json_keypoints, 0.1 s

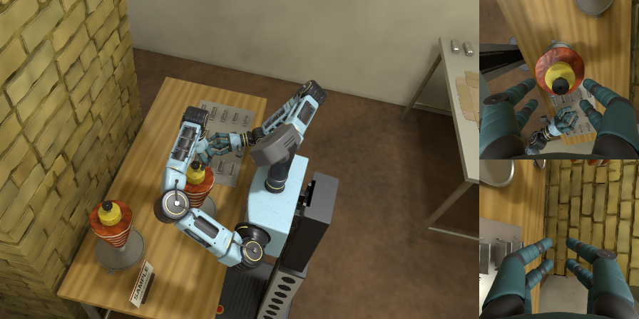R 376 -308 181, 87 46 -18, 16 8 98, 19, tips 19 -18 131, 19 18 131, -19 18 131, -19 -17 131. L 359 -71 376, 0 0 -100, 98 -20 0, 68, tips 19 42 131, 19 -42 131, -19 -42 131, -19 41 131. Base. Camera 41 766 1531, 11 -61 -78, -95 -30 10
{"right": {"points": [271.8, -363.3, 202.6, 372.9, -309.4, 162.0, 379.1, -306.2, 200.3], "thumb": [18.6, -17.6, 131.2], "index": [18.6, 17.6, 131.2], "middle": [-18.6, 17.6, 130.5], "ring": [-18.6, -17.2, 130.7]}, "left": {"points": [358.8, -71.1, 495.9, 401.7, -79.8, 375.8, 315.6, -61.8, 376.0], "thumb": [18.8, 42.3, 130.8], "index": [18.6, -41.9, 131.0], "middle": [-18.6, -42.0, 131.1], "ring": [-18.6, 41.3, 131.3]}, "base": [0.0, 0.0, 0.000]}

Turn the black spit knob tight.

{"right": {"points": [271.6, -362.9, 202.9, 372.7, -309.1, 162.0, 378.9, -305.8, 200.7], "thumb": [18.6, -17.8, 131.3], "index": [18.6, 17.2, 130.8], "middle": [-18.6, 17.7, 130.5], "ring": [-18.6, -17.2, 130.8]}, "left": {"points": [351.2, -31.3, 520.3, 395.0, -40.1, 400.2, 306.9, -21.7, 400.5], "thumb": [18.8, 43.0, 130.8], "index": [18.6, -43.4, 130.8], "middle": [-18.6, -43.5, 131.0], "ring": [-18.6, 42.6, 130.9]}, "base": [0.0, -0.1, 0.000]}
